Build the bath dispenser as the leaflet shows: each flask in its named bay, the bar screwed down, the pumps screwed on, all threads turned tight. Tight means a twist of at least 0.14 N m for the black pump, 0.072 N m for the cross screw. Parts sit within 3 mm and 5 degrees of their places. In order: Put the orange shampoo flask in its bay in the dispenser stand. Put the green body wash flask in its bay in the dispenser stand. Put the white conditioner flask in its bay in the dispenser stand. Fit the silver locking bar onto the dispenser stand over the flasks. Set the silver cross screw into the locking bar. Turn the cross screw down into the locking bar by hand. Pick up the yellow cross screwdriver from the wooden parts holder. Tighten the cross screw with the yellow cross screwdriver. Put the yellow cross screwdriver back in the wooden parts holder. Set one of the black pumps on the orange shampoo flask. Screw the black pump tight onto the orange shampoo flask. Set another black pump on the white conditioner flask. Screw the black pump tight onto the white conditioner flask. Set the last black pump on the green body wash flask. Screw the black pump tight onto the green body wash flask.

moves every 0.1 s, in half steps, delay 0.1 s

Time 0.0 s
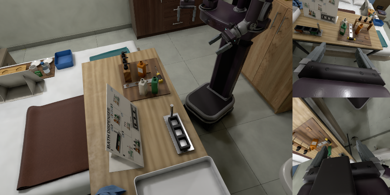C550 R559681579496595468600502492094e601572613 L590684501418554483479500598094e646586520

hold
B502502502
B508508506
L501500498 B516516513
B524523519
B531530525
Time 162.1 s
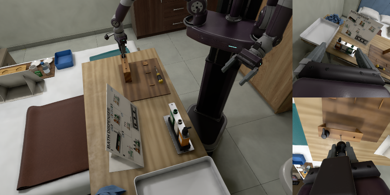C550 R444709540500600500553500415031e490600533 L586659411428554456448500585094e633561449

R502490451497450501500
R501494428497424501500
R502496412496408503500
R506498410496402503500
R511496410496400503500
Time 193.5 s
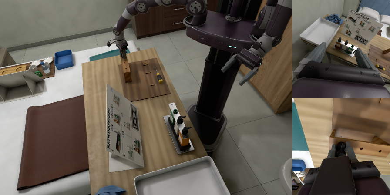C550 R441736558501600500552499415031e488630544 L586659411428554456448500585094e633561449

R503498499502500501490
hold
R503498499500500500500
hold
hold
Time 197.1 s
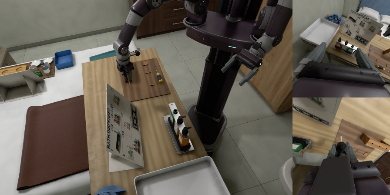C550 R462703461502600510419496559031e503598483 L586660411428554456448500585094e633561449

R558494415501398494500
R562492420502402492500
R568490421503402490500
R574492424503400490500
R580494430505400491500
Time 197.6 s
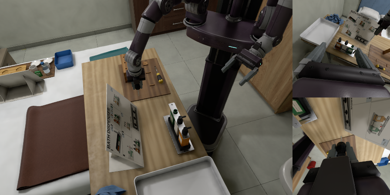C550 R479702439499599513405502470031e514598469 L586660411428554456448500585094e633561449

R585492432505398491500
R586490438504402489500
R592488445504402489500
R595488452504402489500
R600488455505400487500
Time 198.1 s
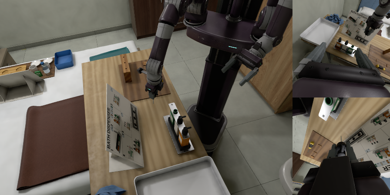C550 R502700422495599514468512406031e529596459 L586660411428554456448500585094e633561449

R602490460507402488500
R602494464506402489500
R592494473505412491500
R579496481506424494500
R550504491503452495500
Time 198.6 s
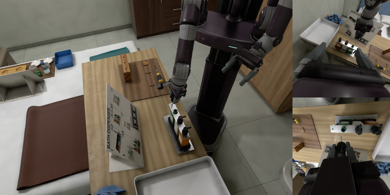C550 R529698413490599514554517417031e545594454 L587660410428554456448500585094e633561449

R523510499502478496500
R506508501
hold
R498500504498500499500
hold
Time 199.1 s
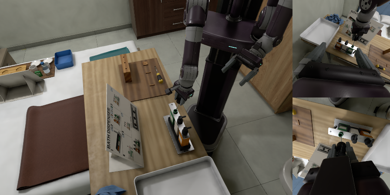C550 R531700413491599513558516420031e547595453 L586660410428554456448500585094e633561449

hold
hold
hold
R498498504
hold
R498498504
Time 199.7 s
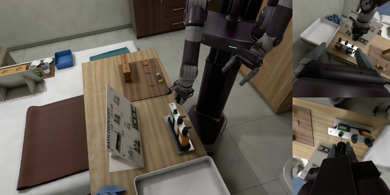C550 R530700413491599513558516420031e547595453 L587660410428554456448500585094e633561449

hold
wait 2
R500506504
R499518506500502500500
R496536507500504500500
R495552509
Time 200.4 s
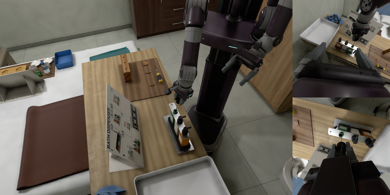C550 R530703413491599514557516420031e546598452 L587660411428554456448500585094e633561449

R493564512499502502500
R492572514
R494566511
R494556511
R495538509
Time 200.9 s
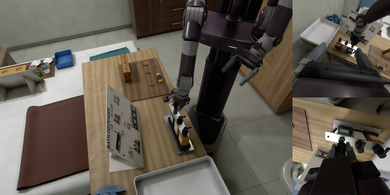C550 R528722416491599514556517419031e544611450 L587660411428554456448500585094e633561449

R497522505
hold
hold
R501498503
hold
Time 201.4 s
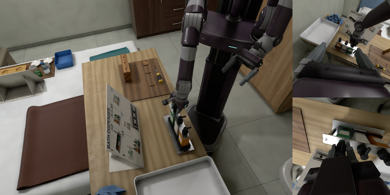C550 R528725416490599514556517419031e544613449 L587660411428554456448500585094e633561449

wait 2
R499500502
R499502502
R499502502
R499502502
hold
R500500504
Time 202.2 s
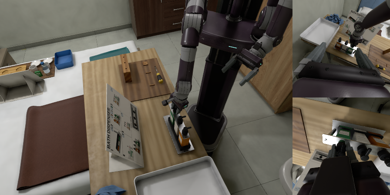C550 R527726416490599514556517419031e544614449 L587660411428554456448500585094e633561449

R499500506
R497500505498500499500
R498500504497500496500
R501500503494500494500
R501500503490500492500
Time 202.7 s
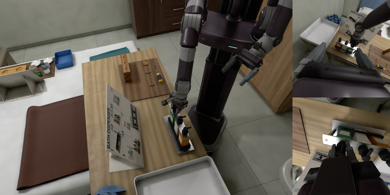C550 R527727417493599512556514419031e542614450 L587660411428554456448500585094e633561449

R501500503489500492500
R501502503489500492500
R501502503489500492500
R500502500489500494500
R499500502493500496500
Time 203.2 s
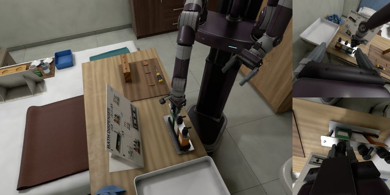C550 R527727417499600503557502418031e539612452 L587660411428554456448500585094e633561449

R499500502495500497500
R501500503498500499500
hold
hold
hold
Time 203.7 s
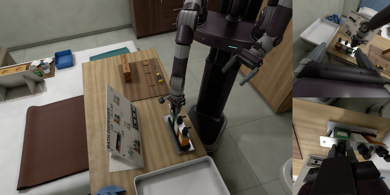C550 R527728417501600500557499418031e539611452 L587660411428554456448500585094e633561449

R501500503501532498500
R501500503501566498500
R501500503500588500500
R501500503500600500500
R501500503501608498500
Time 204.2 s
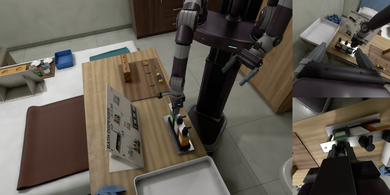C550 R527728417501600500490500401031e539611452 L587660411428554456448500585094e633561449

R499500502501610498500
R502500501503608499500
R502500501503608499500
R501500503501610498500
R501500503501610498500
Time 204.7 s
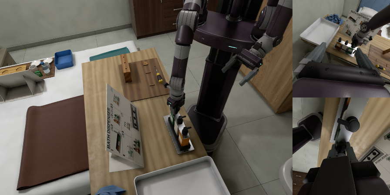C550 R527728417501600500415501447031e538612452 L587660411428554456448500585094e633561449

R501500503503608499500
R501500503503608499500
R501500503501612498500
R501500503501610498500
R501500503501610498500
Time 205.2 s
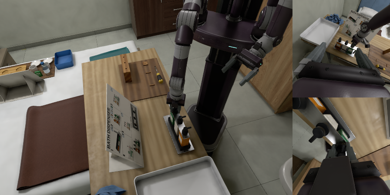C550 R527728417501600500410501544031e538612452 L587660411428554456448500585094e633561449

R500500500501608498500
R500500500501610498500
R501500503500610500500
R501500503500612500500
R499500502501608498500
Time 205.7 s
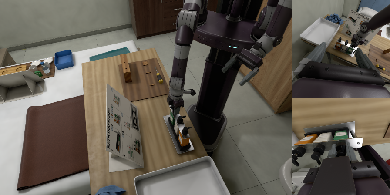C550 R527728417501600500491500600031e538612452 L587660411428554456448500585094e633561449

R499500502501608498500
R499500502500610500500
R501500503500610500500
R501498503500610500500
R499498502503610499500
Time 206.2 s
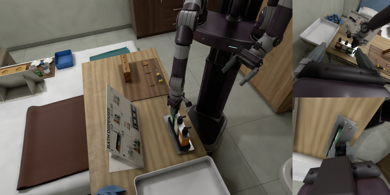C550 R527728417501600499585499553031e538611452 L586660411428554456448500585094e633561449

R499498502503606499500
R501498503500596500500
R500498504500578500500
R501498503501546498500
hold
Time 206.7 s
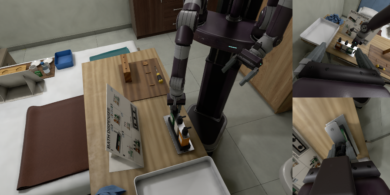C550 R527728417501600500599499489031e538612452 L587660411428554456448500585094e633561449

R501498503500502500500
hold
hold
R499498502500500500540
R499498502500500500540
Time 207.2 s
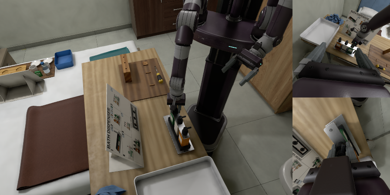C550 R527728417501600500599499488066e538612452 L587660411428554456448500585094e633561449

R501498503500500500521
hold
R501498503500494500500
R499498502500468500500
R499500502498440499500
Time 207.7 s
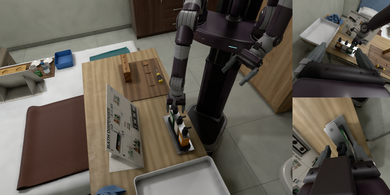C550 R527728417501600500600499504073e538612452 L587660411428554456448500585094e633561449

R501500503498414499500
R501498503500398500500
R502498501499392502500
R502498501497392501500
R501498503498392499500
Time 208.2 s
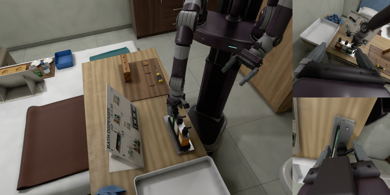C550 R527728417501600499563500578073e538612452 L587660411428554456448500585094e633561449

R499498502498392499500
R499498502500394500500
R501498503499392502500
R501498503497392501500
R501498503498392499500
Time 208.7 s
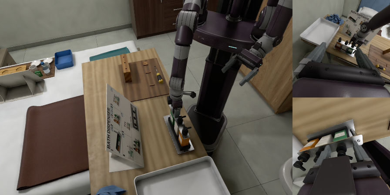C550 R527728417502600499459501591073e538612452 L587660411428554456448500585094e633561449

R501498503500392500500
R501498503499392502500
R501498503497392501500
R501498503498390499500
R499498502500390500500
